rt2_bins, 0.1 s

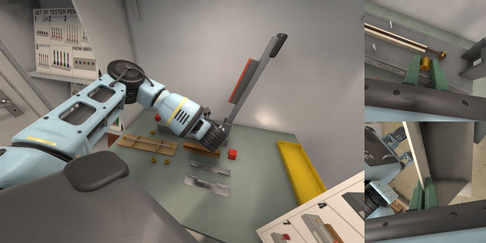R 353 -311 281, -41 28 -87, 72 -49 -50, 3. L 595 217 82, 72 39 -58, 48 -88 1, 19. Base. Head 37 39. Camera 173 51 485, 62 46 -63, 60 -80 0

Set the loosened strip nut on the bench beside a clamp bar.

0 128 128 128 128 128 128 254 120 130 131 119 142 141 255 128 128 128 128 128
